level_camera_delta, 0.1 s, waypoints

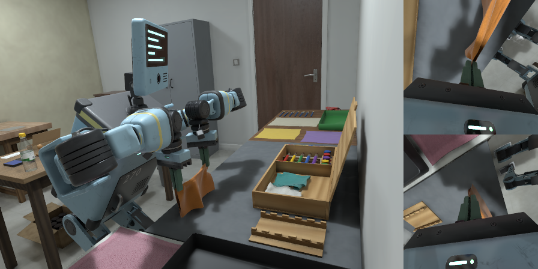R -110 372 810, 5 100 -4, -75 6 66, 3. L -19 371 997, 6 100 -3, -97 6 23, 2. Base. Camera 495, -2 25 97, 100 9 0

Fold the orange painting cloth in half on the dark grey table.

R485491507504500506502 L486491507503501506502 B500500500
